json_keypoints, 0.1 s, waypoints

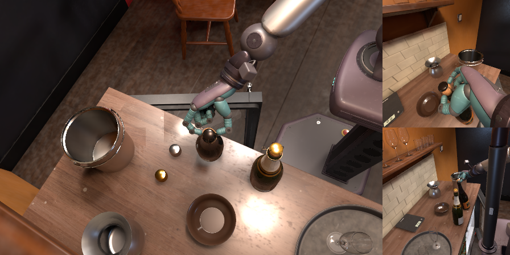R 382 442 1224, -31 64 -71, 90 43 0, 21, tips 16 22 107, 17 70 107, 6 46 63, -10 43 56, -22 42 51. Camera 228 628 1855, 29 -27 -92, -88 -46 -14
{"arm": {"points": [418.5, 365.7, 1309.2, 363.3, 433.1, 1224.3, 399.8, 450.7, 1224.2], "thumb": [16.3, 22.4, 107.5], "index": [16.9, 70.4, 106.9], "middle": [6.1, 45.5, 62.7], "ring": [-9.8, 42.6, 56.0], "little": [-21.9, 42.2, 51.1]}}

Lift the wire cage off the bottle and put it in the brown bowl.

{"arm": {"points": [425.5, 360.7, 1308.7, 376.6, 431.0, 1223.6, 399.5, 442.2, 1223.6], "thumb": [17.2, 28.5, 105.9], "index": [17.9, 64.5, 105.0], "middle": [6.1, 45.5, 62.6], "ring": [-10.0, 42.5, 55.9], "little": [-21.6, 42.2, 51.2]}}
